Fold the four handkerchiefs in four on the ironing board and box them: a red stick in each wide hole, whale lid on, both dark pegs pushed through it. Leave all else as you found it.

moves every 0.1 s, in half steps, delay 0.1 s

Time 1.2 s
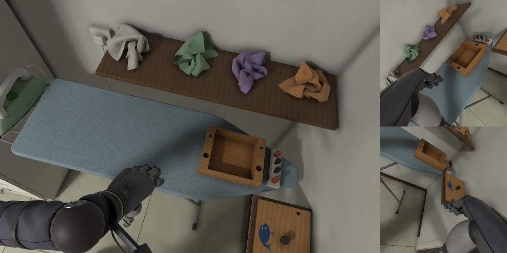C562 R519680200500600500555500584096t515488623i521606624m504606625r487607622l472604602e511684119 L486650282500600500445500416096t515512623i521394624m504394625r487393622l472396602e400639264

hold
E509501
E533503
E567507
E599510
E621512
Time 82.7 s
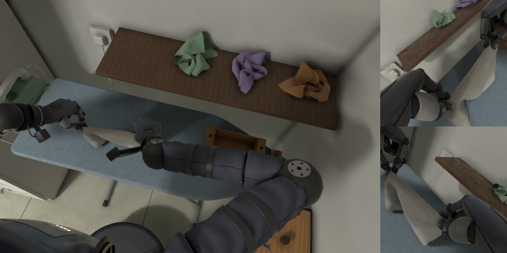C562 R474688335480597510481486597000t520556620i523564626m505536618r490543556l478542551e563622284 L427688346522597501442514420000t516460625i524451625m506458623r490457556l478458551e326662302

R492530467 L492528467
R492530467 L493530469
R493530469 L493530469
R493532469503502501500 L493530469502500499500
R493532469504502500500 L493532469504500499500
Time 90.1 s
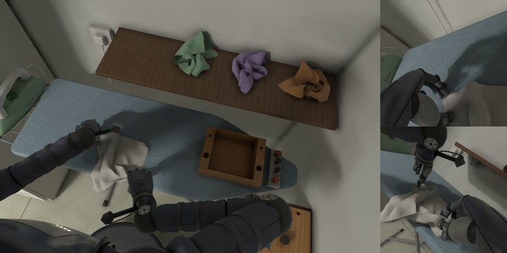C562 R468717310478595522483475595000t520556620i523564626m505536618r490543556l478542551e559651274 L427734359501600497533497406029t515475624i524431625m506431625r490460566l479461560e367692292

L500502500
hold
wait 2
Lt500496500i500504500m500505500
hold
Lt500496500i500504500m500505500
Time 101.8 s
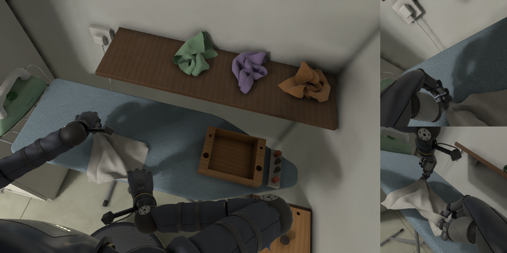C562 R468717310478595522483475595000t520556620i523564626m505536618r490543556l478542551e559651274 L426729367500600506502506400000t514453621i523447625m506447624r490457556l478458551e357688296

L496500517504530500500
L497500514503526501500
L498500511502520499500
L499500509502514499500
L498500505502510499500
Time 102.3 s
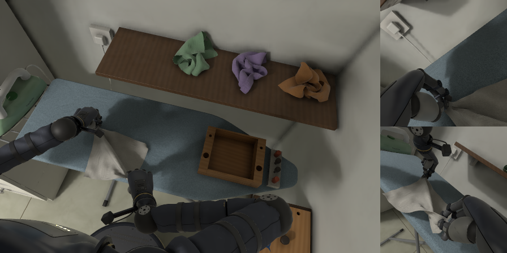C562 R468717310478595522483475595000t520556620i523564626m505536618r490543556l478542551e559651274 L425730370501600508481508402000t513453621i523447625m506447625r490457556l478458551e351684299

hold
hold
hold
R497514497496500500500t501528480
R493528492491500499500t499515489i498482493m500504501r500499502l500499501
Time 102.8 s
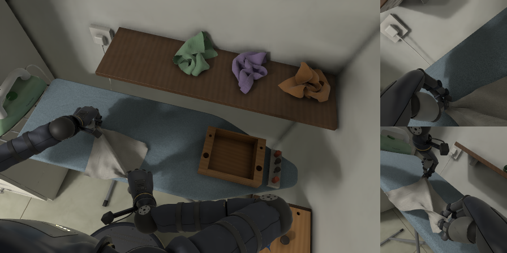C562 R468719310479596520483476596000t520556620i523564626m505536618r490543556l478542551e559652274 L425729371502600508479508403000t513453621i523447625m506447625r490457556l478458551e350684299

R490534491489500500500t497489501i500496498m501520506r500499503l501499503
R491532493490498497500t495470504i500505499m501529507r500498508l501498507
R494518496493498498500t496467504i500507499m501526506r500499505l501498506
Rt497470503i500508500m502524503
Rt499489501i500504501m501510502r500500502l500499502
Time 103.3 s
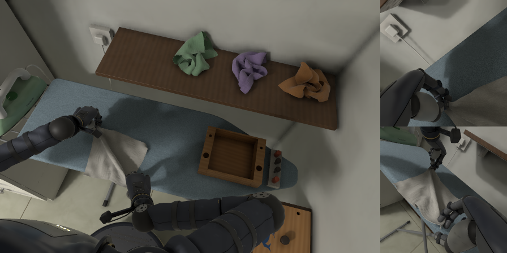C562 R466725308479597513482483597028t515525624i524569625m506566624r490541563l479539558e556654276 L425730371502600508479508403000t513453621i523447625m506447625r490457556l478458551e350684299

Ri500501501l500500502
Rt500503500i500499500m500499500r500500502
Rr500500502
Rm500499500
Rr500499501
R502498499
R509484495499502498500e505488502
R515468490499506496500
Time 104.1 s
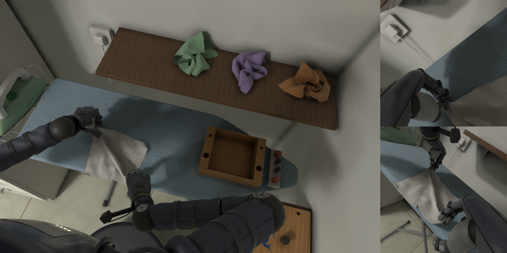C562 R466724308479597513483483597031t515524624i524570625m506570625r490540566l478539560e557653276 L425730371502600508479508403000t513453621i523447625m506447625r490457556l478458551e350684299

R522452490496508495500
R525442493495510493500
R526448505492516490500e503474514
R522464519489522487500e491482533
R512486544489524487500e476494545
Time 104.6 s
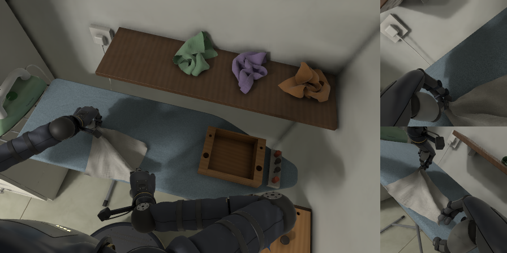C562 R473711307487599510493489599031t515524624i524570625m506570626r490540566l478539560e559647278 L425729371502600508479508403000t513453621i523447625m506447625r490457556l478458551e350684299

R504504567489526489500e466502551
R500512581490526491500e461502555
R497514584493524492500e459502551
R497518582493526494500e456506548
R496522581493528494500e454510543
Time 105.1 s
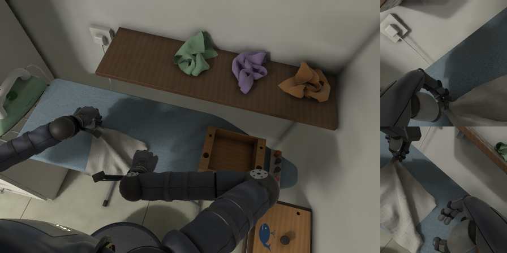C562 R474713326498600503516498599031t515524624i524570625m506570626r490540566l478539560e549648292 L425729371502600508479508403000t513453621i523447625m506447625r490457556l478458551e350684299

R494532577494528496500e451520535
R492540569497528499500e453524528
R492542559500526500500e456526521
R492538548501522502500e461524515
R495532532500516500500
